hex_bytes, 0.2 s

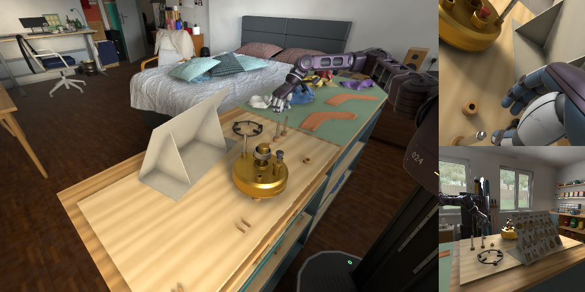R 257 403 827, -1 100 -1, -86 -1 -51, 25, tips 12 20 105, 20 58 105, 6 58 105, -9 34 55, -19 34 49. Base. Camera 573, -1 58 82, 100 1 0

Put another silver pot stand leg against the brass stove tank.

7FB7CD926800800800B09800800800800800800800800800800800800800800800800800800
